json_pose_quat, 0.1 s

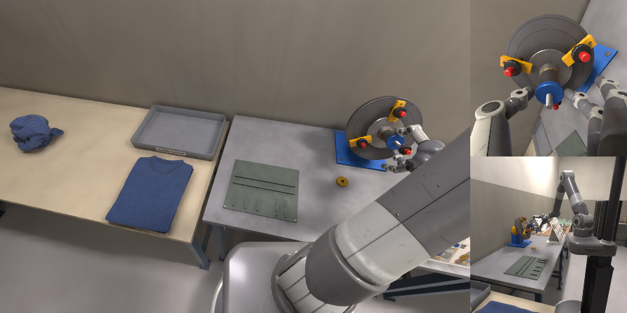R 497 -420 1114, 88 4 -47, -46 -16 -88, 55, tips 0 -39 175, 30 95 176, 0 39 178, -30 95 176. Base. Head 0 54. Camera 13 156 1695, 59 0 -81, 0 -100 0
{"arm": {"position": [0.497, -0.420, 1.114], "rotation": [0.347, -0.659, 0.547, -0.382], "gripper": 0.055, "thumb": [0.000, -0.039, 0.175], "index": [0.030, 0.095, 0.176], "middle": [0.000, 0.039, 0.178], "ring": [-0.030, 0.095, 0.176]}, "base": [0.000, 0.000, 0.000], "head": [-0.001, 0.940]}

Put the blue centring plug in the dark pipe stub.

{"arm": {"position": [0.497, -0.420, 1.113], "gripper": 0.062, "thumb": [0.000, -0.043, 0.175], "index": [0.030, 0.112, 0.167], "middle": [0.000, 0.041, 0.178], "ring": [-0.030, 0.111, 0.167]}}
